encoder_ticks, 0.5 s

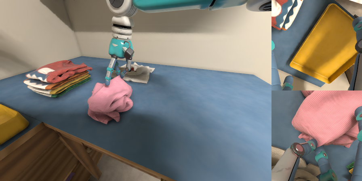R joints 84 11 -71 64 81 -79 3, 497 63 96, 5 15 -99, 42 90 15, 0, tips 0 -7 125, 75 0 122, 0 4 127, -75 0 122. L joints 64 88 -32 109 -73 112 -79, 380 411 318, 0 0 -100, -51 -86 0, 126, tips 0 73 123, 93 0 112, 0 -72 123, -93 0 112. Torso joints 435. Base. Head 0 34. Camera 165 0 246, 83 0 -56, 0 -100 0
3005,2172,1238,2772,2974,1148,2080,0,0,-7,125,75,0,122,0,4,127,-75,0,122,2774,3046,1683,3285,1212,3324,1151,126,0,73,123,93,0,112,0,-72,123,-93,0,112,435,0,0,2048,2049,2438

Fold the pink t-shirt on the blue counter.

3025,2182,1231,2788,2992,1134,2091,0,0,25,100,76,0,122,0,-43,84,-75,0,121,2773,3046,1683,3286,1212,3323,1151,126,0,72,123,96,0,108,0,-72,123,-96,0,108,436,0,0,2048,2049,2438
